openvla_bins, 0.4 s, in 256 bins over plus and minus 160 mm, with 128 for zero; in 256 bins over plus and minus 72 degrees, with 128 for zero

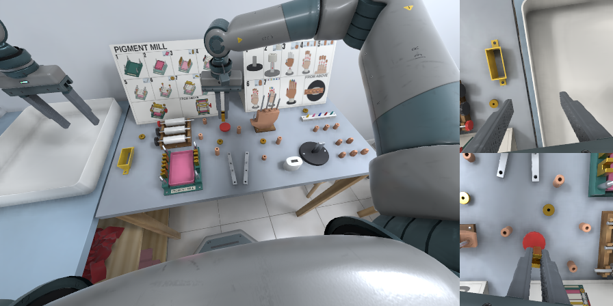R -27 -153 616, 0 57 82, -100 1 0, 14. L -490 -101 500, 0 57 82, -99 14 -9, 80. Camera 500, 0 -57 -82

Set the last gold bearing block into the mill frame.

100 175 68 128 124 122 0 128 128 128 128 128 128 159
